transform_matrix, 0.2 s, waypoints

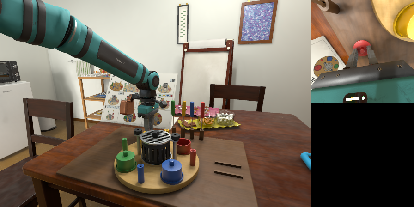R 678 -120 37, 0 0 -100, -100 4 0, 28. Camera 36 -459 359, 87 41 -27, 42 -91 -3
matrix: -0.038 -0.999 0.000 0.678 -0.999 0.038 0.000 -0.120 0.000 0.000 -1.000 0.037; gripper: 0.028

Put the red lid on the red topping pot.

matrix: -0.037 -0.999 0.001 0.679 -0.999 0.037 0.000 -0.119 0.000 -0.001 -1.000 0.032
